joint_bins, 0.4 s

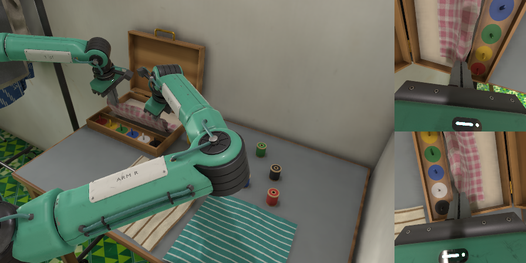R joints 116 56 -111 102 -70 61 -41, 635 -262 96, 27 38 -89, 96 -19 21, 2. L joints 110 2 -105 70 -79 81 -34, 671 -79 95, 22 4 -97, -96 19 -21, 2. Torso joints 457. Base. Camera -108 -674 676, 75 27 -61, 34 -94 0

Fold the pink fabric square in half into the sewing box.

138 125 136 121 137 144 127 7 137 127 135 119 135 140 121 6 128 128 128 128
